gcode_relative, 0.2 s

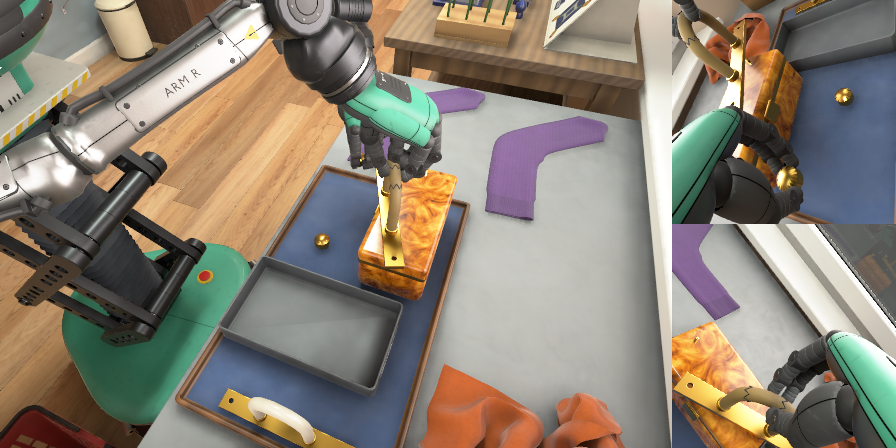R 620 19 938, 1 0 -100, 96 29 1, 9, tips 15 34 124, 24 58 125, 6 58 125, -10 42 57, -22 41 51. L 535 161 819, 1 1 -100, -52 85 0, 17, tips 15 -31 124, 24 -62 125, 6 -64 125, -10 -41 57, -22 -41 52. Camera 662 -340 1270, -20 60 -78, 96 29 -3

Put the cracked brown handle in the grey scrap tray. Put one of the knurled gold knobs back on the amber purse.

T1 G91 G1 X-15.3 Y-26.0 Z-0.4 A-0.1 B-0.4 C12.7 S0.0
T1 M100 (ring) -0.5 1.5 -1.5
T2 G91 G1 X8.0 Y12.7 Z29.3 A0.0 B0.3 C-3.3 S2.0
